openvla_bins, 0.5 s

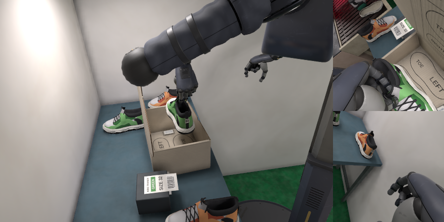R 429 -166 1188, -3 80 60, -78 -39 49, 37, tips 15 11 124, 15 83 125, 6 44 74, -10 40 66, -21 39 59. L 56 -50 942, 0 60 80, -20 -79 58, 2, tips 18 -35 124, 19 -60 125, 6 -45 63, -10 -43 56, -22 -42 51. Base. Camera 718, -8 -85 -53

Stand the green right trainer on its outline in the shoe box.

128 128 128 128 128 128 99 128 128 128 128 128 128 128 128 128 128 128 128 128 128 128 131 140 136 111 132 134 0 128 128 128 128 128 128 128 128 128 128 128 128 128 128 128 128 128 128
